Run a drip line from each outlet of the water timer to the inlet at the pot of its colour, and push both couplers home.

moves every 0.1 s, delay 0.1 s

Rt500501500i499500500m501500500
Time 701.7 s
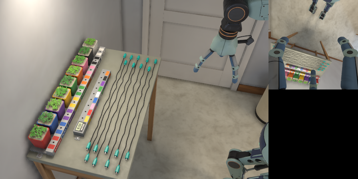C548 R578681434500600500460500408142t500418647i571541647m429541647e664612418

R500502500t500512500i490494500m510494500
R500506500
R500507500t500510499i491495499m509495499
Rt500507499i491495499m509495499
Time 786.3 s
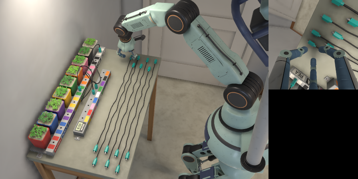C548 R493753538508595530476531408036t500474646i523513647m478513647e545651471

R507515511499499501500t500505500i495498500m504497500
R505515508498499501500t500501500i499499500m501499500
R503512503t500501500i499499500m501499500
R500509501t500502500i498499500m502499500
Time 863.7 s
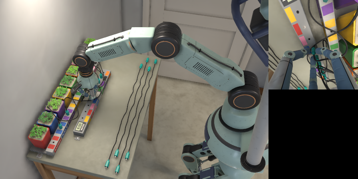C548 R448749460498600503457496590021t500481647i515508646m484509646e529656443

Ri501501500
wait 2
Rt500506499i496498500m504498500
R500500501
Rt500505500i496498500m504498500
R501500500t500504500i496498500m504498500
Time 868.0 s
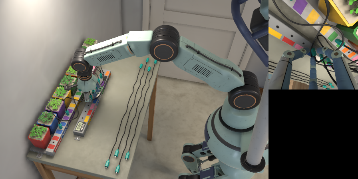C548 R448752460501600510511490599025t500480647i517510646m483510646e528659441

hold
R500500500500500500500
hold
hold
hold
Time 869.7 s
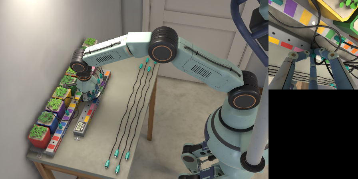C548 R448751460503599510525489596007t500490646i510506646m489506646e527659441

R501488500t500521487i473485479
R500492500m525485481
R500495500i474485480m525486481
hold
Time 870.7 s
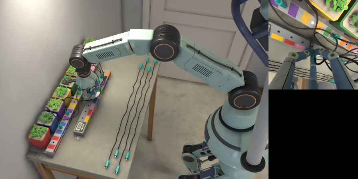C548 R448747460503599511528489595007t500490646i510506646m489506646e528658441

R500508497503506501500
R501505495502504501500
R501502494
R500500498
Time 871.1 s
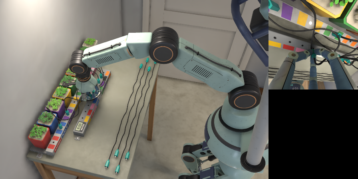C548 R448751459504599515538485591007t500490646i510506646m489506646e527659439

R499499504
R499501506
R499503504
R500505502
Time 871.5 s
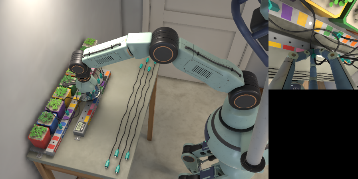C548 R448751460504599515538485591007t500490646i510506646m489506646e527659439

R500506500
R500506500
hold
hold
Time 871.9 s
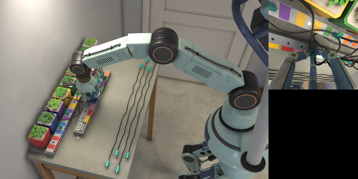C548 R448752460503599515538485591007t500490646i510506646m490506646e526660440

Ri473484479m526485481
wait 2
R500505500t500529478i463479465m535480467
R500507500t500533474i460477458m538478460
R500511500t500533474m539477460
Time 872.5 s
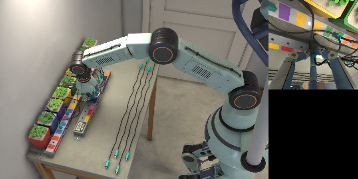C548 R448752460503599515538485591006t500491645i510506646m490506645e526660440

R501516500i460477457
R501519500
R500522500
R500519500
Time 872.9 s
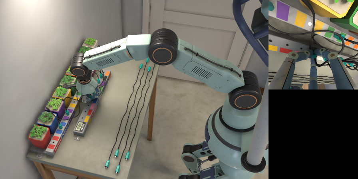C548 R448754460503599515538485591006t500492644i510507645m490507645e526661440

R500517500
R500512500
R500506500
R500502500
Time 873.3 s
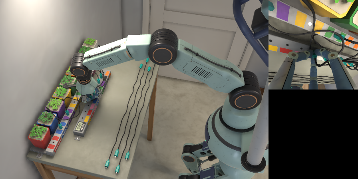C548 R448754460503599515538485591006t500492644i510507645m490507645e526661439

R500500500
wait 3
Rt500528478i463478463m535479465
Rt500512491i479488483m520488484
R500500499t500491500i503501498m497501498
R500498499t500483502i512507501m488506501
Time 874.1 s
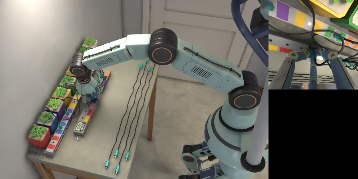C548 R448754460504599515538485591007t500490644i510506645m489507645e526661440

R500496499t500482503i514508502m486507503
R500494499t500489502i512507502m489506503
R500490499t500498501i506503501m496502501
R499484499t500501500
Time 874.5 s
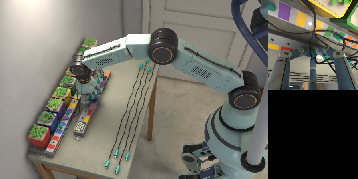C548 R448753460503599515538485591037t500473647i523513647m477513647e526660439

R499479499i499500500m501500500
R500475497
R503466491499500500500i498499500
R507458483497499500500
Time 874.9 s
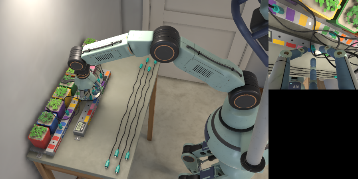C548 R448742458503599514538485591038t500474647i524513647m477513647e529655438

R512456469495498502500
R517461456493498502500
R522472447492498502500
R523482442491497502500
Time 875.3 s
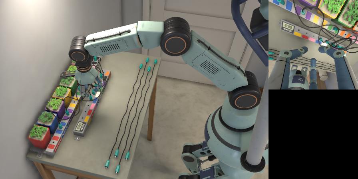C548 R453725443500600507536494593037t500474647i523513647m477513647e540641433

R523491439490497503500
R523499438489497503500
R524507439489497502500
R523513441489497502500
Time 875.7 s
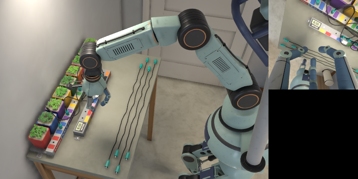C548 R463722416496600492531509595037t500474647i522513647m477513647e550632427

R522523444490497502500
R521532447490497502500
R516542457491497502500
R512549467491497502500
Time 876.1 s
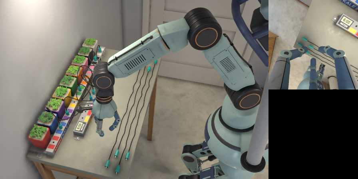C548 R472730395494598480527521594037t500474647i522513647m477513647e552630423

R507546481493498501500
R504537491
R502526497498500500500
R501516499
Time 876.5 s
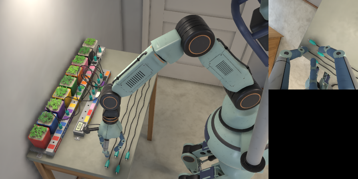C548 R475750385493595471524530592037t500474647i522513647m477513647e545636420

R500509500
hold
hold
hold
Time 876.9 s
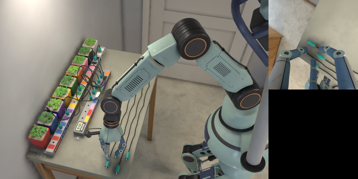C548 R475753385493595470524531592037t500474647i522513647m477513647e544637420

hold
R496506495t500505500i495498500m505497500
R493512490501500500500
R493516490502500500500t500505500i495497500m505497500
R495515492t500501499i498499499m502498499
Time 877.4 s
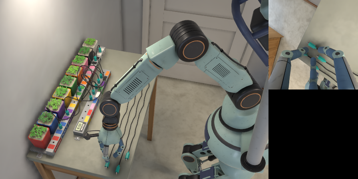C548 R474757382493596471524530592028t500478647i519511647m481511647e541640417

R497513496501500500500t500501499i498499499m502499499
R499510499t500501500i498499499m502499499
R500506498i499499500
R499503496
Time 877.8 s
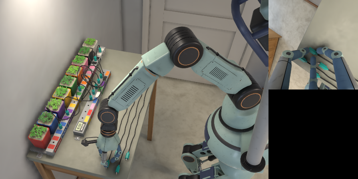C548 R473761381493596473524528593024t500480646i517510646m483510646e539643416

R499502495501500500500
R499502495503500499500
R499502497
hold
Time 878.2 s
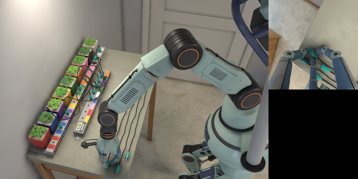C548 R472762379493596474524527593022t500481646i516509646m484509646e538644415

hold
hold
hold
R500502499497500501500t500504498i494497497m506496497
R500501498494500501500
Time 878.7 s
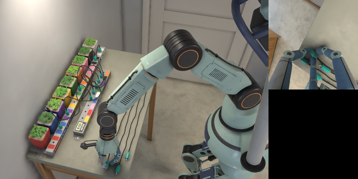C548 R472762378493596473524528593019t500482645i515509646m485509645e538644415

R500501499493500501500t500503499i495497498m505497498
R499500499494500502500
Rt500503499i496497498m504498498
R500498500499500500500t500505498i494497497m506497497
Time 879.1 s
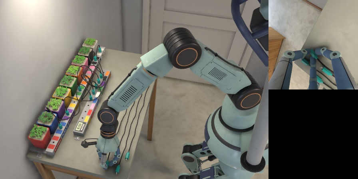C548 R472762378491593466523536591014t500484645i513507645m488507644e538643417

R501493503t500506498i493496497m507496497
R502487507i492496496m508496496
R503484509t500505498i491495496m509496496
R503485509t500506497i490495495m510495495
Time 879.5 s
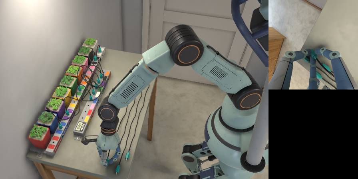C548 R472757380491593465523536590011t500486644i512506644m488506644e541641418

R501490505i489495494m511495494
R500497502500500500500t500507497i488495494m511495494
Rt500508496i487495493m512494493
Rt500509496i486494492m513494493
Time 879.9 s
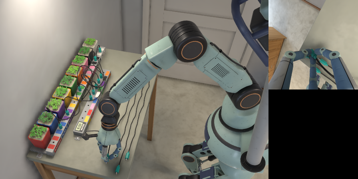C548 R473755382491593465524536590010t500486644i511506644m489506644e542639419

R500498500t500509495i485493491m515493491
R499490503502500500500t500510495i484493491m516493491
R497479508504499499500i483492490m517493490
R493466515508497498500t500511494i482492489m518492489
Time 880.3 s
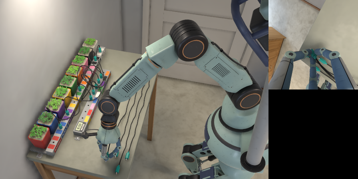C548 R472752383491594467523534591010t500487644i511506644m489505644e543638419

R490456522512496498500i482492488
R487453531515496497500t500512493i481491488m519491488
R484456538517495497500t500513493i480491487m520491487
R480463545519494497500t500514492i479490486m521491486
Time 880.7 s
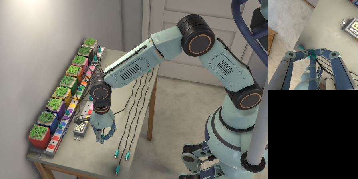C548 R467731397497599487518513598009t500487644i511506644m489505644e547634421

R478471550520494497500i478490485m522490485
R478480554521494498500t500515491i477489484m523490484
R477488557522493498500i476489483m524489483
R477497557521494499500t500516490i476488482
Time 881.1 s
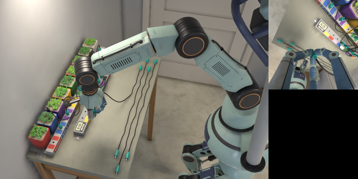C548 R458722420500599517508483598009t500488643i511506644m489506644e542639422

R476506557520494499500i475488481m525488482
R478518554519494500500t500517490i474488481m526488481
R480529550518494500500t500518489i473487480m527487480
R485536537515495500500i472487479m528487479
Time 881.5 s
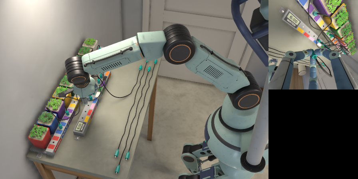C548 R448728444498591542501458591008t500488643i511506644m489506644e533648425

R491539523511497501500t500519488i472486478m528487478
R496532511506498501500i471486477m529486477
R499522504t500520487i470486476m530486476
R500512501i469485475m531486475
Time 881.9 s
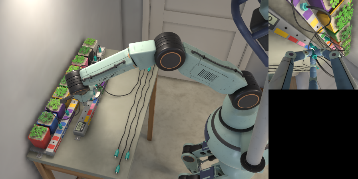C548 R446740451497586551498449586008t500488643i510506644m490506643e529654425

Rt500521486i469485474m531485474
Ri468485473m532485473
Rt500522485i467484472m533484472
Ri467484471m533484471
Rt500523484i466483470m534484470
Rt500524483i466483468m534483468
